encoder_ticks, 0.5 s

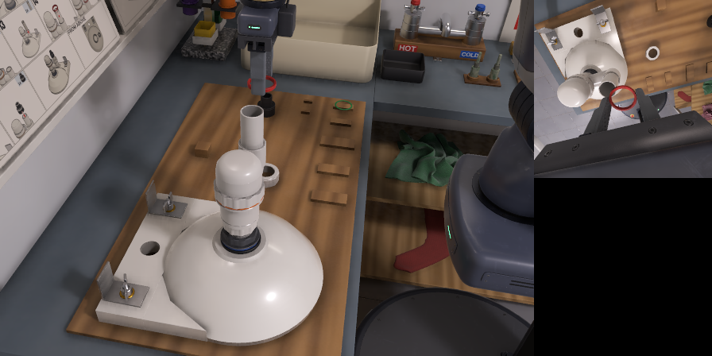R joints -11 26 71 0 83 10, 515 85 1090, 0 0 -100, 2 -100 0, 44. Torso joints 490. Base. Camera 369 777 1494, 14 -75 -65, -98 -21 2
1927,2343,2858,2045,2992,2159,44,490,0,0,2048

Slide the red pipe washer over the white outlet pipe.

1891,2372,2836,2048,2984,2194,40,490,0,0,2048
